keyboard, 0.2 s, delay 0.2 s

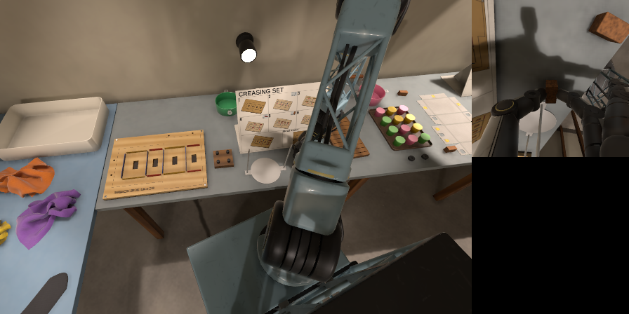R 290 884 560, -17 98 -11, 41 -3 -91, 15, tips 0 -18 175, 30 111 168, 0 20 177, -30 113 167. Base. Head -25 56. Camera 923, 0 83 55, 100 0 0

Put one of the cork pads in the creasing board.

> r7 x14 index 0 -3 0 ring 0 -4 2
